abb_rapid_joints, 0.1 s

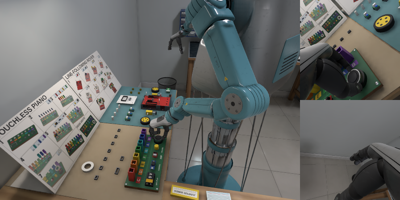R joints 64 36 -78 94 35 -68 64, 542 -165 255, 0 0 -100, 100 0 0, 96, tips 15 -12 123, 21 106 124, 4 106 125. L joints -49 12 -2 115 -34 -45 74, 141 330 39, 0 0 -100, -75 -66 0, 18, tips 15 -24 124, 15 -70 125, 6 -45 62. Torso joints 494. Base. Camera -376 774 668, 67 -52 -53, -62 -78 -2
T_ROB_R: MoveAbsJ [63.5,36.2,-77.6,94.3,34.8,-67.9,63.6], vmax, fine, tool0;
T_ROB_R: g_MoveTo 96.0;
T_ROB_R: Set_thumb [15.0,-12.0,123.1];
T_ROB_R: Set_index [21.2,105.6,124.3];
T_ROB_R: Set_middle [4.0,106.3,125.3];
T_ROB_L: MoveAbsJ [-49.5,11.8,-2.2,115.0,-34.0,-44.7,73.5], vmax, fine, tool0;
T_ROB_L: g_MoveTo 18.3;
T_ROB_L: Set_thumb [15.4,-24.0,124.0];
T_ROB_L: Set_index [14.9,-69.8,125.1];
T_ROB_L: Set_middle [6.4,-44.7,62.4];
Set_torso [494.3];
Set_base [0.0,0.0,0.0];

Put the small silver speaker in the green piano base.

T_ROB_L: MoveAbsJ [-49.4,11.8,-2.2,114.8,-33.9,-44.6,73.6], vmax, fine, tool0;
T_ROB_L: g_MoveTo 3.0;
T_ROB_L: Set_thumb [15.7,-30.1,122.7];
T_ROB_L: Set_index [15.9,-63.7,123.8];
T_ROB_L: Set_middle [6.5,-44.8,62.4];
Set_base [0.0,-0.1,0.0];
